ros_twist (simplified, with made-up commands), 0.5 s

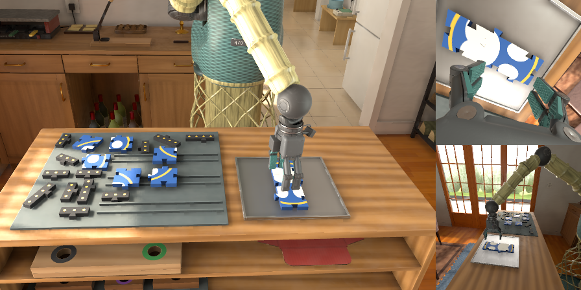R 804 130 77, 0 0 -100, 97 24 0, 93. Base. Camera 1680 -41 725, -85 -2 -53, -3 100 2

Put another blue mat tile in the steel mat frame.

twist: {linear: {x: -0.023, y: -0.203, z: 0.007}, angular: {x: -0.01, y: 0.00, z: 0.72}}
gripper: {position: 0.093}
cmd_vel: {linear: {x: 0.000, y: 0.000}, angular: {z: 0.000}}
